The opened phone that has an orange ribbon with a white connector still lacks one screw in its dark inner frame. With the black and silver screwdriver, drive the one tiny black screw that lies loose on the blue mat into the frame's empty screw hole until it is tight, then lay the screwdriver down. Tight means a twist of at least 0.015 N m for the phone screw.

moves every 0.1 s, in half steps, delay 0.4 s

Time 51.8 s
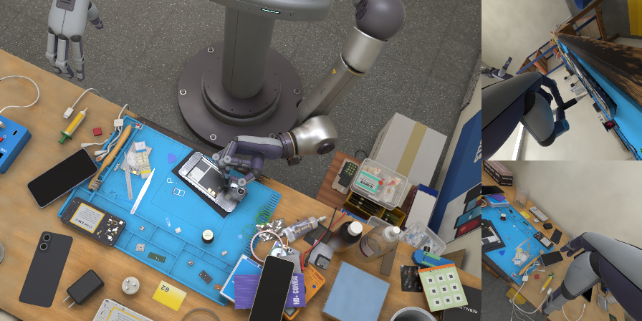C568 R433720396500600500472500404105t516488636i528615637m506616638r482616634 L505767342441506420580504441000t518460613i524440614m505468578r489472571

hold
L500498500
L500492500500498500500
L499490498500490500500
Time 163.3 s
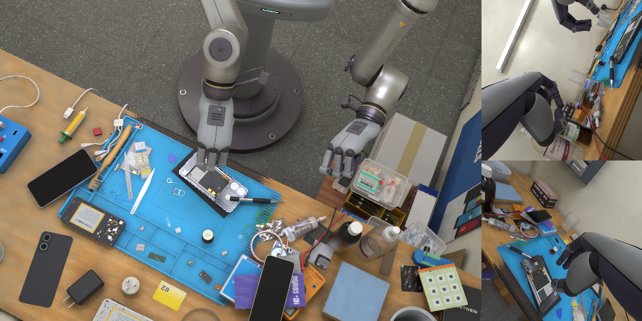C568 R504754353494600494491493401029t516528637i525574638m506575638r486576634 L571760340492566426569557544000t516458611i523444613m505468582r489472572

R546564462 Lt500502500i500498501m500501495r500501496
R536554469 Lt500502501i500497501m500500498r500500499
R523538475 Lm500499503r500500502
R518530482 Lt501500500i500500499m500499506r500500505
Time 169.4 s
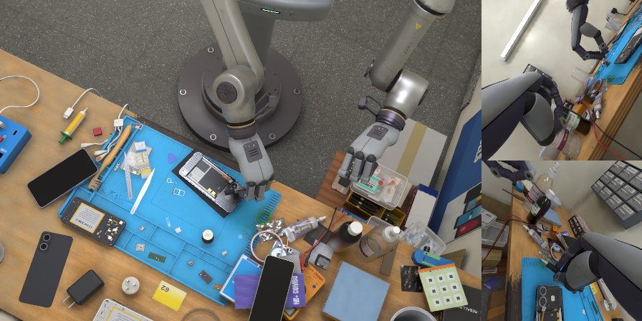C568 R521767340493598480546485412005t517540637i523562638m505561637r488558634 L578760339486570430564561547000t516456611i523446611m506468584r489472575

R490488507483476506500 Lt501500500m500499507r500499506
R493490508483478506500 Lt501495498i499504497m500499506r500499506
R490490507481480507500 Lt502491495i500508494m500500502r500500502
R492494506481480507500 Lt501491496m500500497r500500497
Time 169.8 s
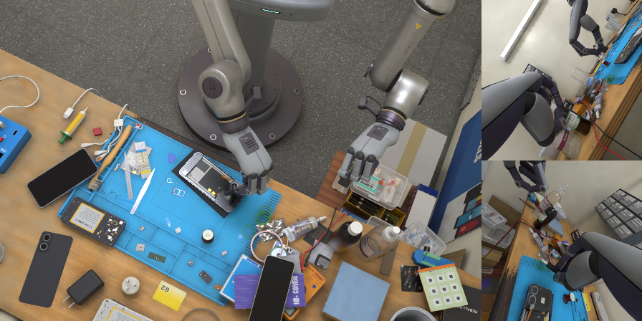C568 R520763341494595470561480424005t517540637i523562638m505561637r488558634 L578760339486570430564561547000t516457611i523445612m506469579r489472570

R492494506479480508500 Lt501495498i500504498m500501495r500501495
R490494507480482510500 Lt501500500i500500501m500501495
R491496509480484510500 Lt500502501i500498501m500500496r500501497
R492498506478486509500 Lm500499501r500500501
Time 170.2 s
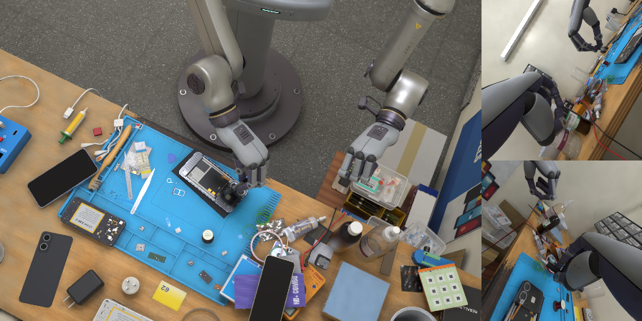C568 R518760342497591458575474438005t517540637i523562638m505561637r488558634 L578760339486570430564561547000t517456611i523445612m505468585r489471576

R492498506478486509500t501534484r500495498 Lt500501500m500499505r500499504
R492500506478488511500 Lt501500499m500499507r500499506
R492502506479488512500 Lt501496497i500504497
R494504505478490513500 Lt501492495i499508494m500500501r500500501
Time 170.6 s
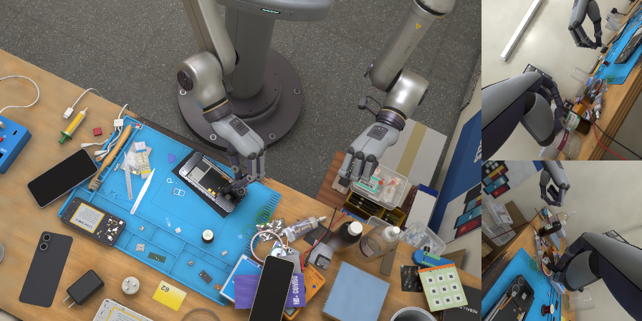C568 R516759343498582442585471456005t517540637i523562638m506561637r488558634 L578760339486570430564561547000t516457612i523445613m506469580r489472571

R492504506477490511500 Lt501493496i499507495m500501495r500500496
R492504506478492513500 Lt501497499i500502499r500500495
R491506504476494514500 Lt500502501i500497502m500501495r500501496
R495506504477494516500 Lm500500498r500500498
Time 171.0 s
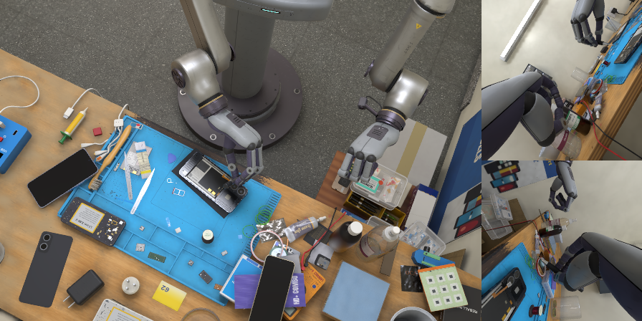C568 R514758343498571429591471469005t517540637i523562638m505561637r488558634 L578760339486570430564561547000t517457611i523445612m506467586r489471576

R494510505477496516500 Lm500499503r500500502
R494510505477498516500 Lt501500500i500501500m500499506r500500505
R493512504478498518500 Lt501495498i499505497r500500505
R493512504478498518500 Lt502491495i500508494m500500501r500500501
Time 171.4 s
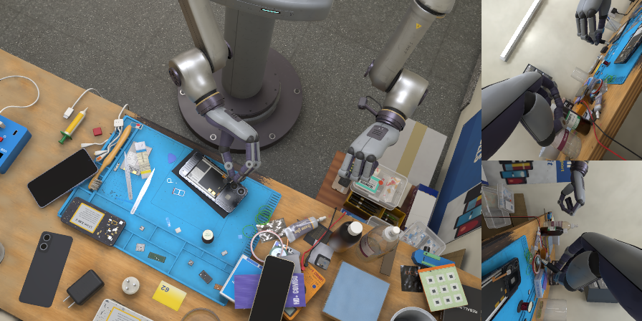C568 R513758344497556417595476480005t517540637i523562638m506561637r488558634 L578760339486570430564561547000t516457611i523446612m506468581r489472572

R493512504477500520500 Lt501492496i499507495m500500496r500500496
R494514505477502520500 Lt501497499i500502499m500501495r500500495
R495516504477502520500 Lt500502501i500498502m500501495r500501496
R495516503479504521500 Lm500500498r500500499
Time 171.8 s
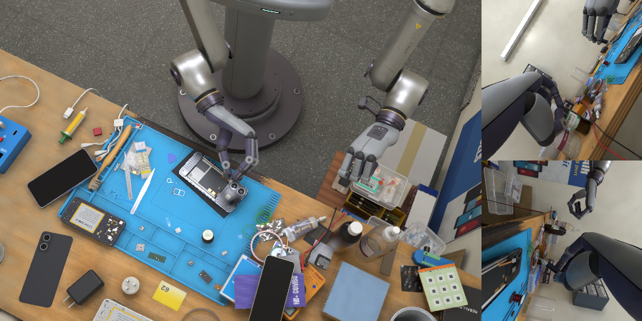C568 R511760345493540409598485486005t517540637i523562638m506561637r488558634 L578760339486570430564560547000t517457611i523445612m506467585r489472575

R495516503481504520500 Lm500499503r500500503
R496514502484504517500 Lt501499500i500500499m500499506r500499505
R496514502488504512500 Lt501495498i500504497m500499506r500499505
R499508503493502508500 Lt502491495i500507494m500500501r500500501
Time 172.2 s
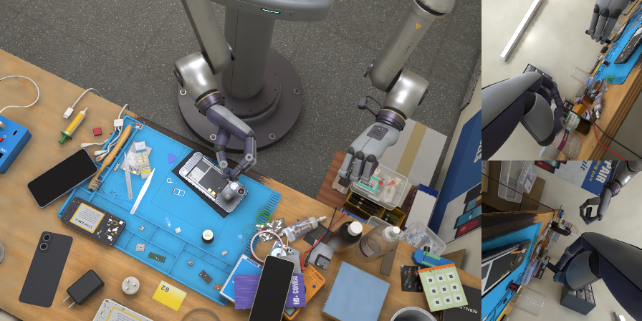C568 R509762345488522403599497487005t517540637i523562638m506561637r488558634 L578760339486570430564560547000t516456611i523446612m505468581r489472571

R498504501 Lt501493496m500501496r500500496
Lt501498499i500502499m500501495
Rt500533485 Lt500502501i500498502m500501495r500501496
Lt500503501m500500498r500500499
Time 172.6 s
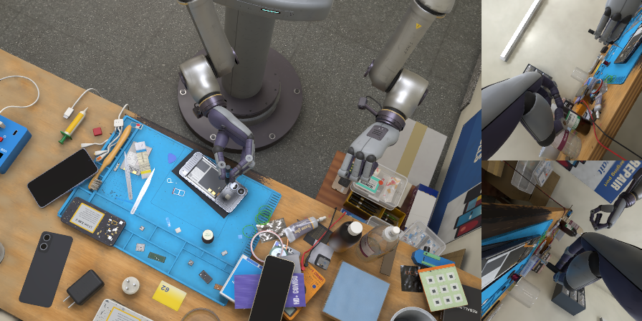C568 R508764346483508402598508483005t517540637i523562638m505561637r488558634 L578760339486570430564560547000t516457612i523445612m505467585r489471575

Lm500499503r500500503
Lt501499499i500500499m500499506r500499506
R502502499500502500500 Lt502494497i500505496
R504506500500504500500 Lt502490495i500508494m500500501r500500501
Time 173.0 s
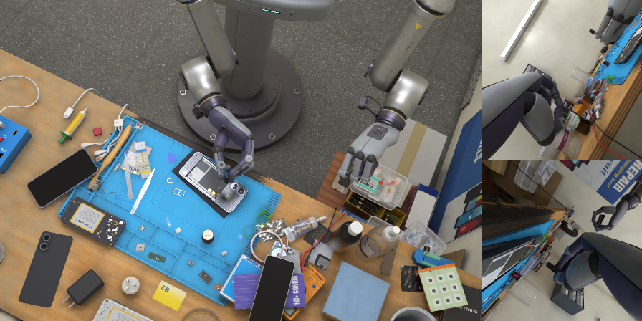C568 R508765346482507402598509483005t517540637i523562638m505561637r488558634 L578760339486570430564560547000t516456611i523446612m506468581r489472572

R506508499500508500500 Lt501493497i499507496m500501495r500500495
R504510500500510500500 Lt501498499i500502499
R504508500500510500500 Lt500502501i500498501m500501495r500501496
R503506501 Lm500500499r500500499
